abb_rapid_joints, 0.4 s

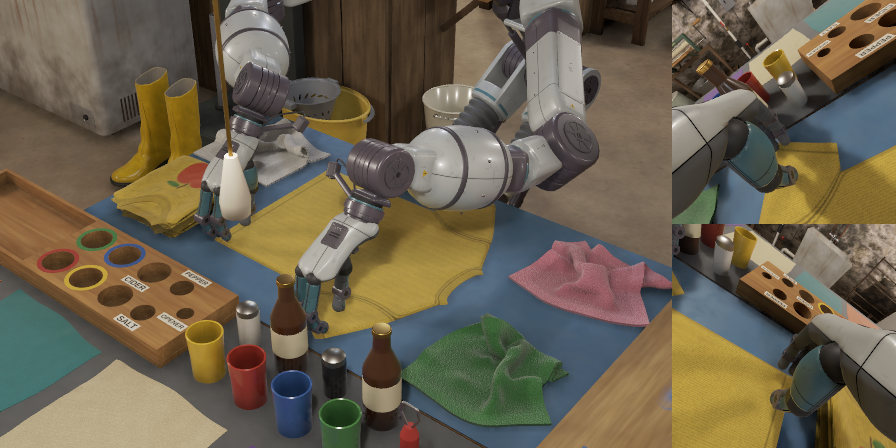R joints 123 2 -91 63 57 -66 58, 927 225 834, 0 0 -100, 98 19 0, 36, tips 22 30 154, 30 86 155, 6 86 155. L joints 92 45 -31 68 44 -73 16, 948 534 829, 0 0 -100, -98 -20 0, 36, tips 21 -30 154, 30 -86 154, 6 -86 155. Torso joints 292. Base. Camera 1669 1528 1805, -50 -67 -55, -79 62 -3
T_ROB_R: MoveAbsJ [122.6,1.6,-90.7,63.1,57.0,-65.5,57.8], vmax, fine, tool0;
T_ROB_R: g_MoveTo 35.7;
T_ROB_R: Set_thumb [21.6,30.0,153.5];
T_ROB_R: Set_index [29.8,86.1,154.9];
T_ROB_R: Set_middle [6.1,86.2,155.1];
T_ROB_L: MoveAbsJ [91.6,45.0,-30.9,68.3,43.9,-73.5,15.6], vmax, fine, tool0;
T_ROB_L: g_MoveTo 36.0;
T_ROB_L: Set_thumb [21.5,-29.6,153.7];
T_ROB_L: Set_index [29.7,-85.9,154.4];
T_ROB_L: Set_middle [6.0,-86.1,154.8];
Set_torso [291.8];
Set_base [0.0,0.0,0.0];

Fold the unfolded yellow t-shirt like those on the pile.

T_ROB_R: MoveAbsJ [122.3,1.6,-90.8,63.0,56.6,-65.3,57.9], vmax, fine, tool0;
T_ROB_R: g_MoveTo 36.1;
T_ROB_R: Set_thumb [21.7,29.7,153.6];
T_ROB_R: Set_index [29.7,85.5,154.2];
T_ROB_R: Set_middle [6.2,86.1,155.1];
T_ROB_L: MoveAbsJ [91.2,44.9,-30.8,68.3,43.8,-73.1,15.6], vmax, fine, tool0;
T_ROB_L: g_MoveTo 35.9;
T_ROB_L: Set_thumb [21.7,-29.7,153.7];
T_ROB_L: Set_index [29.6,-85.7,154.9];
